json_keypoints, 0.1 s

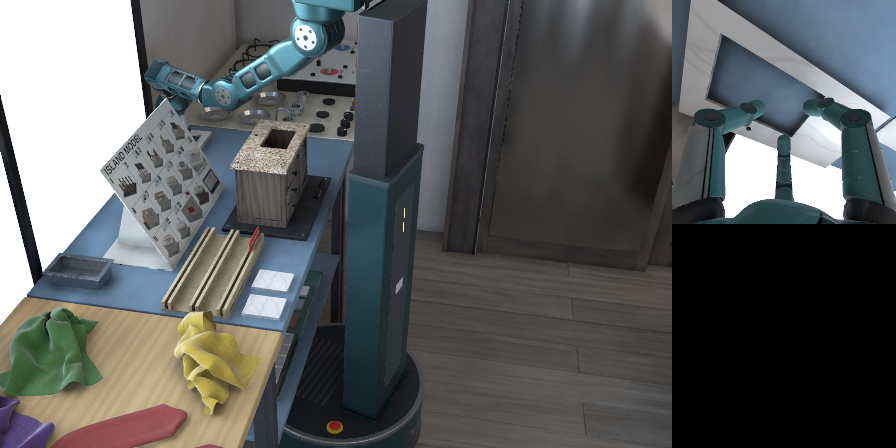R 631 -98 54, 0 0 -100, -28 96 0, 51, tips 0 -34 153, 30 17 153, -29 17 152. Base. Camera -771 1593 1120, 37 -75 -54, -89 -45 1
{"arm": {"points": [630.7, -98.2, 173.5, 640.5, -132.3, 53.5, 620.7, -63.6, 53.6], "thumb": [0.0, -33.8, 152.7], "index": [29.8, 17.2, 152.7], "middle": [-29.3, 16.9, 152.2]}, "base": [0.0, 0.0, 0.000]}

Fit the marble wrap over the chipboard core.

{"arm": {"points": [629.9, -96.6, 156.7, 639.8, -130.8, 36.7, 620.0, -62.1, 36.8], "index": [29.6, 16.8, 152.6], "middle": [-29.3, 16.9, 152.1]}, "base": [-0.2, 0.0, 0.000]}
